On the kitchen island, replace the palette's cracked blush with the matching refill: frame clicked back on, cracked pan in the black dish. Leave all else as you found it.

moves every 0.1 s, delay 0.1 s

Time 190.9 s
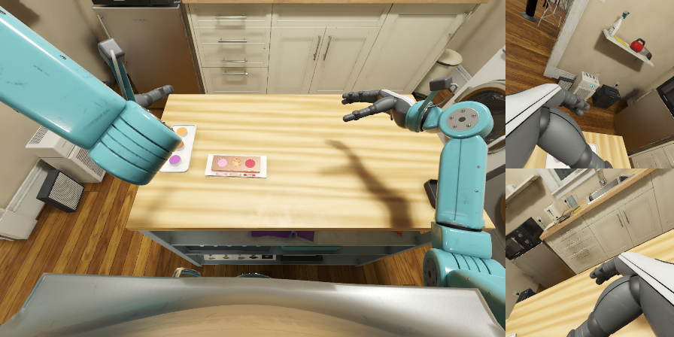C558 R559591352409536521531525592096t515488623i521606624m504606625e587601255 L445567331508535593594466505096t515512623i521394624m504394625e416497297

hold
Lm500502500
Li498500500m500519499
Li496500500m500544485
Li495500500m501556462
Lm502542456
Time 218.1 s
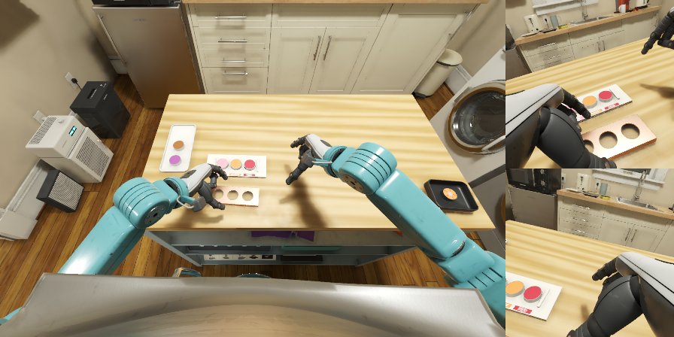C558 R523615327451587510519500598072t516488623i515606624m506544574e594598252 L478625311550587498497500400048t515497624i515410625m506457574e407606235

hold
hold
hold
hold
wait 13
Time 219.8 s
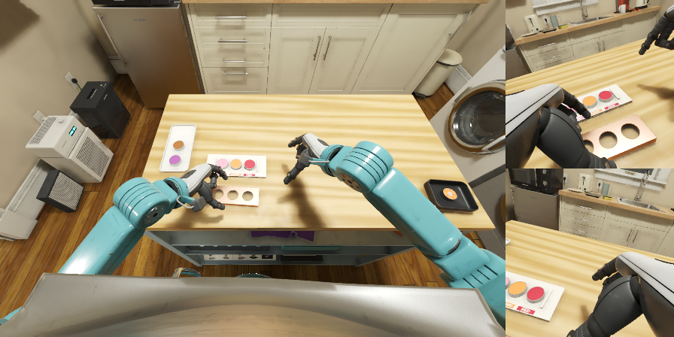C558 R523615327451587509519500598072t516488623i515606624m506544574e594598252 L478625311550587498497500400048t515497624i515410625m506457574e407605235

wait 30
L504505502500502500500
L509509504500503500500
L511512506500503500500
L510514505500503500500
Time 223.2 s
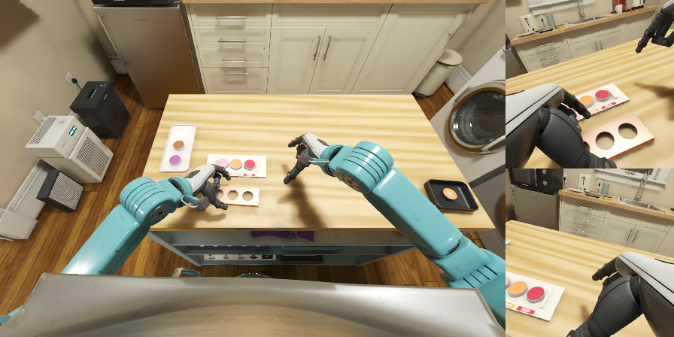C558 R523615327451587509519500598072t516488623i515606624m506544574e594598252 L481628312549587497494500400048t515497624i515410625m506457574e408606236

L507514503
L504513501
L501511501
L500510500
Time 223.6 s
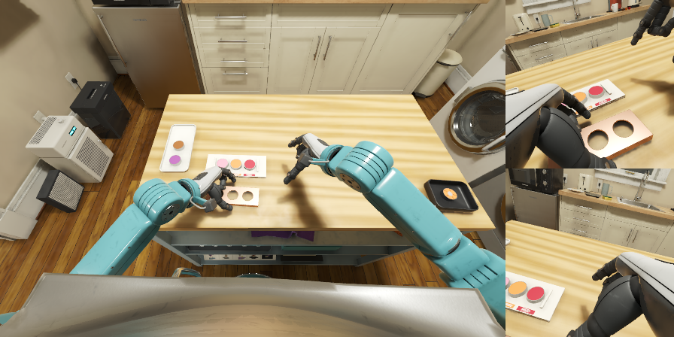C558 R523615327451587509519500598072t516488623i515606624m506544574e594598252 L483634313549587496492500400048t515497624i515410625m506457574e410607237

L500506500
hold
L500500500
Lt500497500i500503500
Lt500495500i500505500
Li500505500
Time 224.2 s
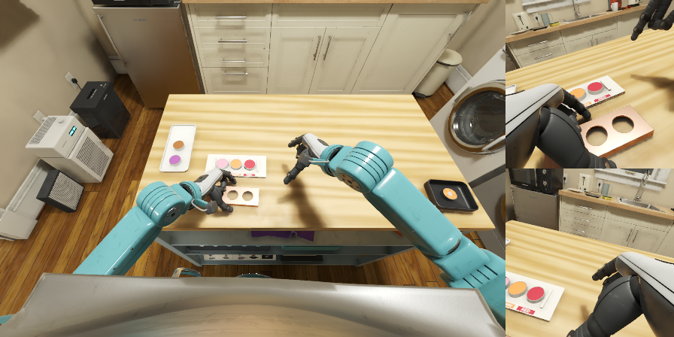C558 R523615327451587509519500598072t516488623i515606624m506544574e594598252 L483635313549587496492500400046t515496624i515412625m506457574e410607236

Lt500496500i500505500
Lt500496500i500505500
Lt500496500i500505500
Lt500496500i500505500
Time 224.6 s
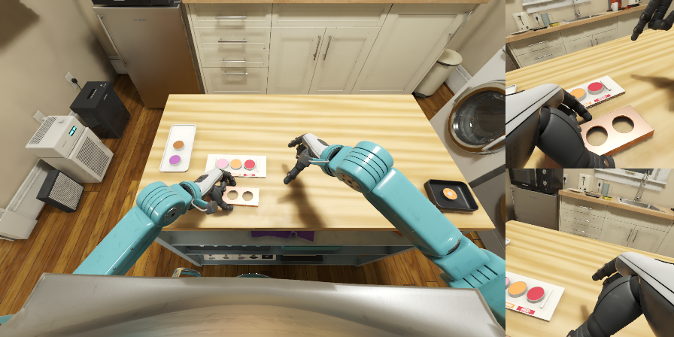C558 R523615327451587509519500598072t516488623i515606624m506544574e594598252 L483635313549587496492500400039t515491624i515417625m506457574e410607236

Lt500496500i500505500
Li500501500
Li500503500
Lt501491499i501509499m500500498
Lt501485499i501516498m500500497
Lt501485498m500500497
Lt500483498i501517497m500500497
Lt501483498m500500497
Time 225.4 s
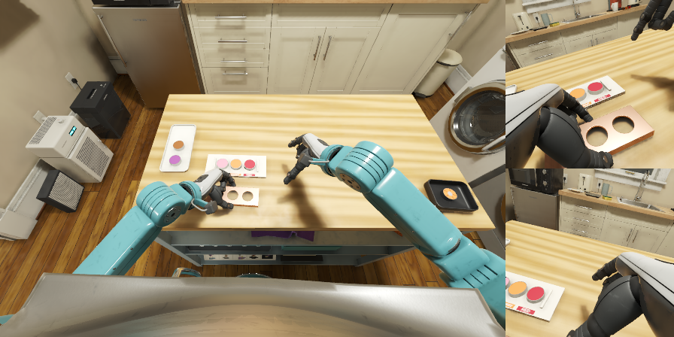C558 R523615327451587509519500598072t516488623i515606624m506544574e594598252 L483635313549587496492500400032t515487624i515423625m506456570e410607236

Lm500500497
Lm500500497
hold
Lm500500497
hold
Lm500500497
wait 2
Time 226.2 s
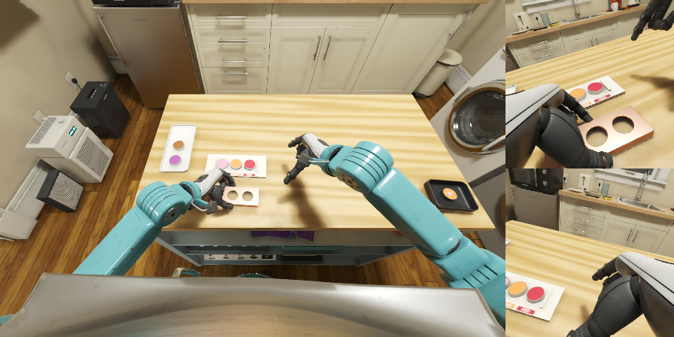C558 R523615327451587509519500598072t516488623i515606624m506544574e594598252 L483635313549587496492500400032t515487624i515423625m506456563e410607236

Lm500499499
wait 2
L500495500
L500489501e496498506
L500482505e497498512
L500478511
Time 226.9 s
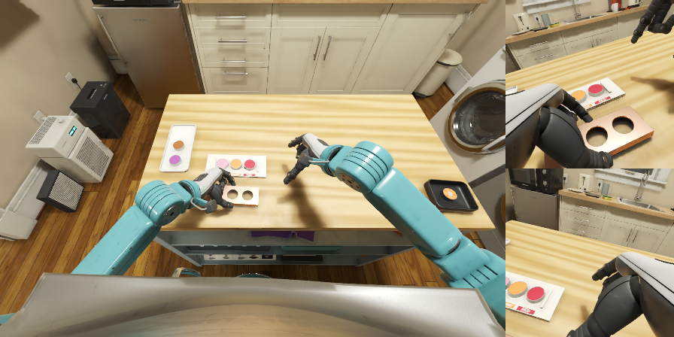C558 R523615327451587510519500598072t516488623i515606624m506544574e594598252 L483633314549587496492500400033t515487624i515423625m506455563e409606238

L501482524
L502492537500499500500
L503498543
L502500542500498500500
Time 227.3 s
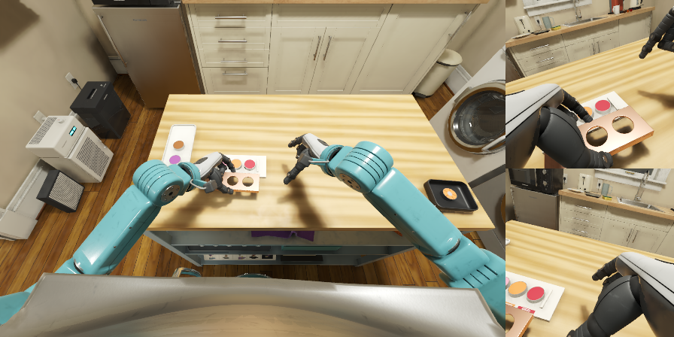C558 R523615327451587510519500598072t516488623i515606624m506544574e594598252 L483627325550587496493500400033t515487624i515423625m506455563e413606251

L501501535
L501503526t500483497
L501506516
L501509507
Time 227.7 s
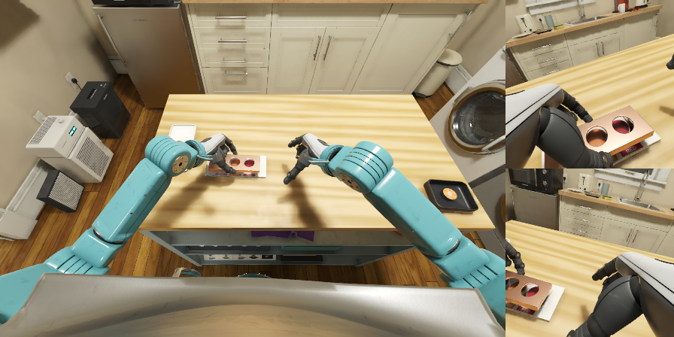C558 R523615327451587510519500598072t516488623i515606624m506544574e594598252 L484628339550587497494500400033t515487624i515423625m506455563e417605259

L500508502
hold
hold
hold
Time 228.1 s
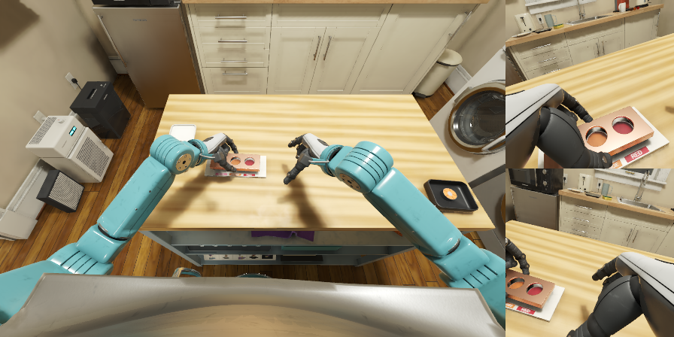C558 R523615327451587509519500598072t516488623i515606624m506544574e594598252 L484630340550587497494500400033t514487624i515423625m506455563e417605259

hold
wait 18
L500502500500499499500
L500504500500498498500
L500505500
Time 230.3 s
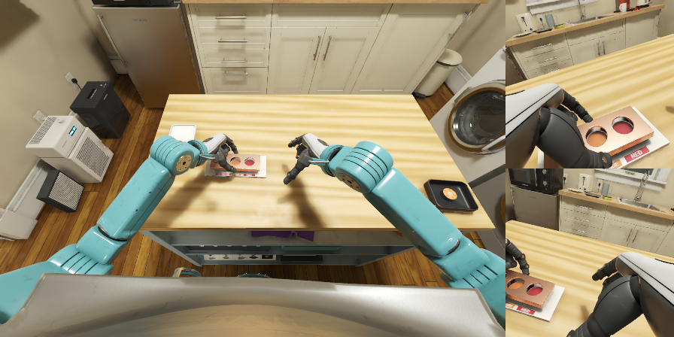C558 R523615327451587509519500598072t516488623i515606624m506544574e594598252 L484631340551586498496500400033t514487624i515423625m506455563e417605258

L500504501
L500503501
L500503500
L500503500
